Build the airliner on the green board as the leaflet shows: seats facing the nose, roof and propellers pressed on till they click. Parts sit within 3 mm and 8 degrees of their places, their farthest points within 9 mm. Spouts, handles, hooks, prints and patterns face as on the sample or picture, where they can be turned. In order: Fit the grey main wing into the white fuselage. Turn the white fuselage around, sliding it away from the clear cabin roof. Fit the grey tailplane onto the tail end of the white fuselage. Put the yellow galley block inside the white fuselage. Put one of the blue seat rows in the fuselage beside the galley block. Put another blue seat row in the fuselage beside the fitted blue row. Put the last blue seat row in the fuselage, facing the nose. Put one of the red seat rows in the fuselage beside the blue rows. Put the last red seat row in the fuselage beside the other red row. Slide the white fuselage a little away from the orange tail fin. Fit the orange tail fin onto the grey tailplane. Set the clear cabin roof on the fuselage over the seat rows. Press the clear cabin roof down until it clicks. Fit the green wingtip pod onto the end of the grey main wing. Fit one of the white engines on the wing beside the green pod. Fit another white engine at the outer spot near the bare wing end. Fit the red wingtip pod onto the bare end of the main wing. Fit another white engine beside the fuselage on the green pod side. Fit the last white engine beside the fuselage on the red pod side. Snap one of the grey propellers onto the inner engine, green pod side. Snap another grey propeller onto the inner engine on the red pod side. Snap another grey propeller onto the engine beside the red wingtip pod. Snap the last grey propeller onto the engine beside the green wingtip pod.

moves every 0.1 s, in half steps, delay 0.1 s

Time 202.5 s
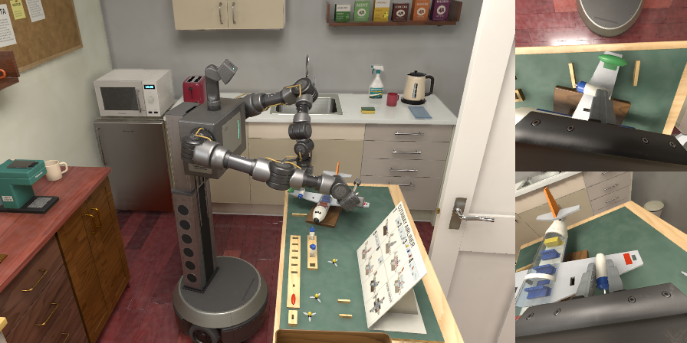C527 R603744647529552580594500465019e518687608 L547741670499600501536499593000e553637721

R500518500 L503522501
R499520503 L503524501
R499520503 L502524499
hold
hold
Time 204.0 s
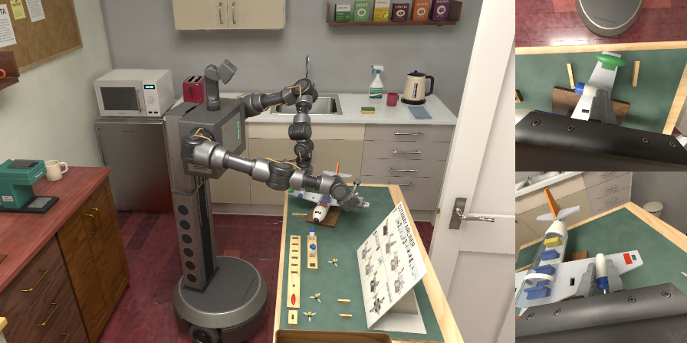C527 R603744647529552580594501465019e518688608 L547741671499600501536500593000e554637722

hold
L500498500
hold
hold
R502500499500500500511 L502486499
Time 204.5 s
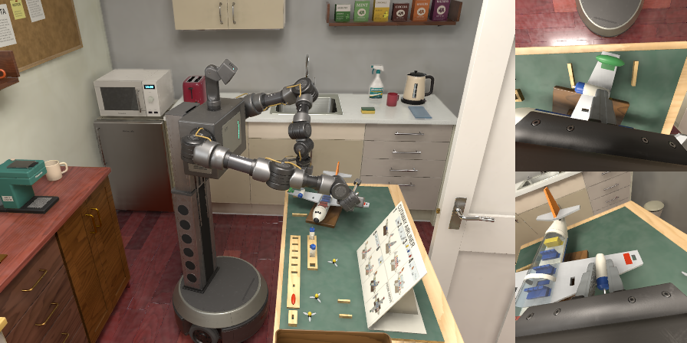C527 R603744647529552580594501465019e518687608 L547740671499600500536500593000e554637723

R502496499 L502472499
R502478499 L500464500
R499460498498502501500 L498466501
R489446485498506508500e492464463 L500476500
R477446467496514521500e485462451
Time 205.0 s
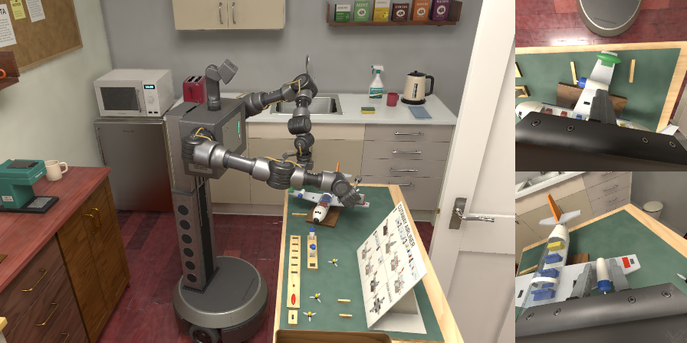C527 R602738646529554579593502464030e517683604 L548733671499600500536500593000e553632725

R458454436493528539500e471462426
R440470408489542557500e459464413
R427482385485552566500e454464413
R420492378484560569500e452466421
R419500376482566566500e448462426
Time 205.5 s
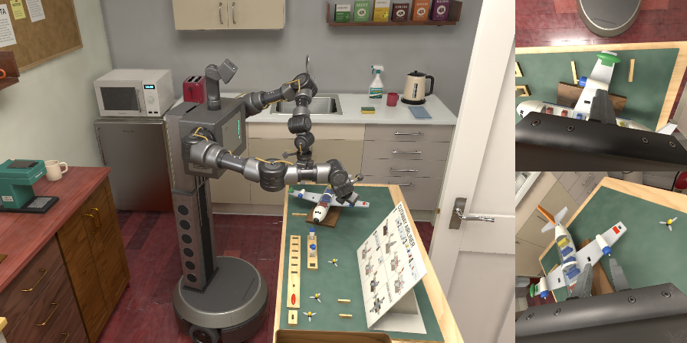C527 R588731624527573562565535432030e507675584 L547733671499600501536500593000e553632725

R420502378482570561500e448452431
R419508376479574556500e446446439
R419510376479576551500e448440447
R419512376478578545500e448442454
R419512376476580539500e450446462
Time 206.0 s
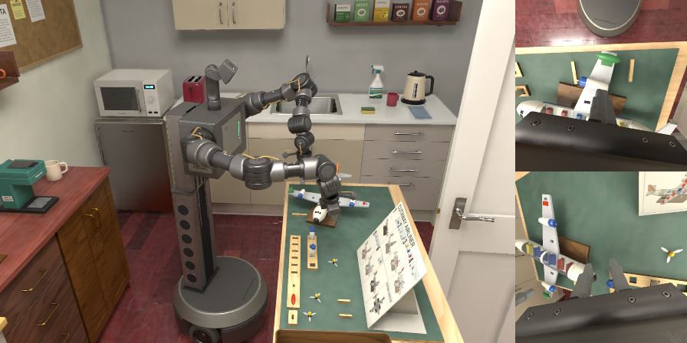C527 R568732593519592533493535407030e494662569 L548733671499600500536500593000e553632724

R421516375475582533500e454452469
R421514375473584529500e461456476
R422518377472584523500e461472476
R422518377471584517500e465478479
R423522376469584511500e464490477
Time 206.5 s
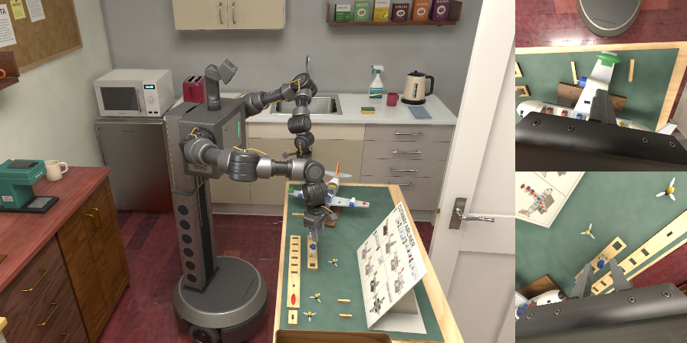C527 R546737558508600497422505438030e483653562 L548733671499600500536500593000e553632725

R426524376469582506500e466504478
R424528377466580501500e468516477
R427532378466578497500
R435540387468568493500
R444546399473558493500
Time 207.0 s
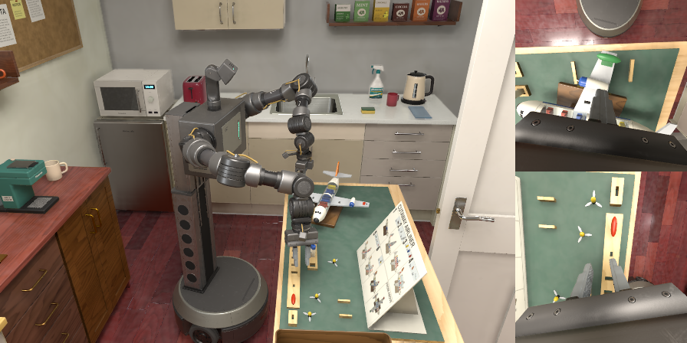C527 R529745529498595469400498499030e474657556 L548733671499600500536500593000e553632725

R463548429481536495500
R483544459491516496500
R495528484496504498500
hold
hold
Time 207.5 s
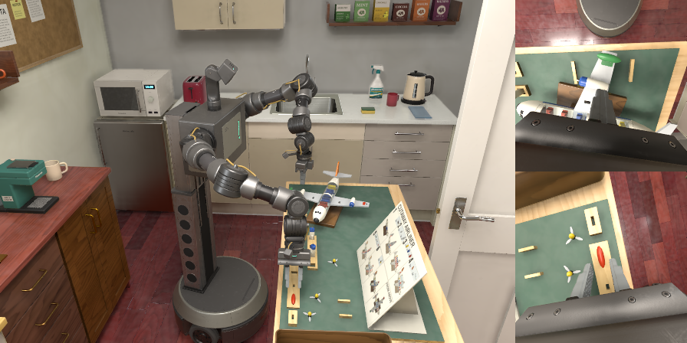C527 R525752521496593463401500511030e473663554 L548733671499600500536500593000e553632725

hold
hold
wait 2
R499500503
hold
R498498501
